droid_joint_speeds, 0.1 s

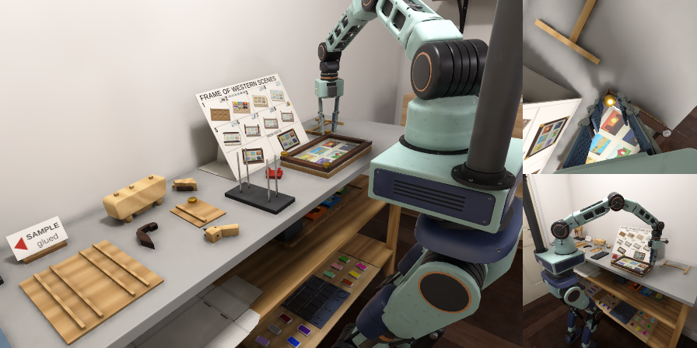R joints 44 61 12 63 -13 58 11, 535 -393 65, 0 1 -100, -67 -74 0, 34. Torso joints 385. Base. Camera -167 747 477, 63 -66 -41, -74 -66 -6

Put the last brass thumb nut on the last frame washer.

[0.03, -0.27, 0.30, 0.36, -0.27, -0.02, 0.17, 0.76, -0.012, 0.000, 0.000, 0.00]
